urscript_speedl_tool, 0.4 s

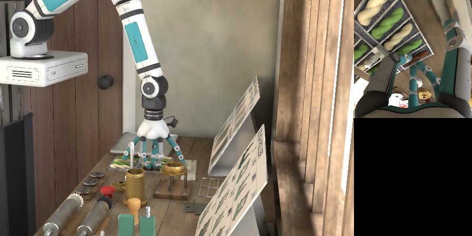R -65 573 1730, -1 100 0, -12 0 -99, 19, tips 0 -18 148, 93 -30 143, 10 13 146, -10 15 147, -97 -31 141. Base. Camera 1423, 1 24 97, 100 -2 0

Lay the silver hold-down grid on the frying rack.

speedl(in_tool([0.000, -0.002, -0.017, 0.00, 0.00, 0.00]), a=5)
rq_move(225)
set_thumb([0.000, 0.000, -0.003])
set_index([0.038, -0.013, -0.026])
set_middle([0.000, 0.000, 0.000])
set_ring([0.001, -0.001, -0.003])
set_little([-0.032, -0.012, -0.025])
set_base([0.000, 0.000, 0.000])
